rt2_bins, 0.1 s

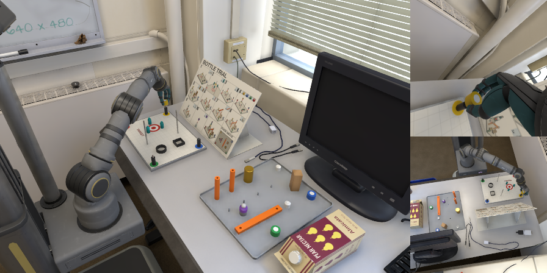R 523 425 820, 0 0 -100, 81 59 0, 22, tips 13 21 104, 20 56 106, 6 56 105. Base. Camera 16 -747 1541, 43 68 -60, 84 -54 -1

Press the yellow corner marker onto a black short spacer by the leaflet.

0 128 128 128 128 128 128 231 128 126 128 128 129 128 128 130 128 128 128 128
